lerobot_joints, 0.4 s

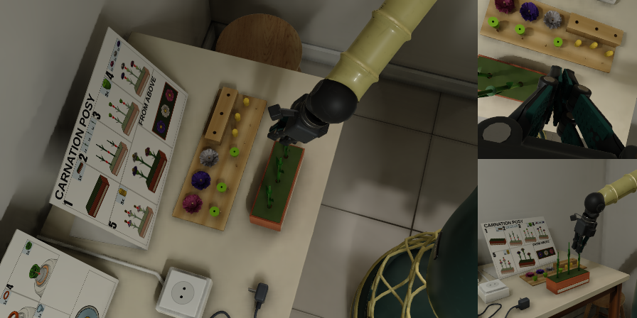R joints 156 34 43 132 -76 -55 79, 588 -116 169, 42 -1 -91, 0 -100 1, 2. Torso joints 439. Base. Camera 451 449 1382, 16 -37 -92, -95 -30 -4
{"j1.pos": 155.7, "j2.pos": 34.3, "j3.pos": 43.2, "j4.pos": 131.9, "j5.pos": -75.7, "j6.pos": -54.9, "j7.pos": 78.9, "grip.pos": 2, "t1.pos": 439.3, "forward.pos": 0.0, "left.pos": 0.0, "turn_left.pos": 0.0}

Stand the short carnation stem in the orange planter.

{"j1.pos": 154.1, "j2.pos": 33.8, "j3.pos": 42.1, "j4.pos": 133.2, "j5.pos": -79.1, "j6.pos": -53.2, "j7.pos": 81.9, "grip.pos": 0, "t1.pos": 439.2, "forward.pos": -0.1, "left.pos": 0.0, "turn_left.pos": 0.0}
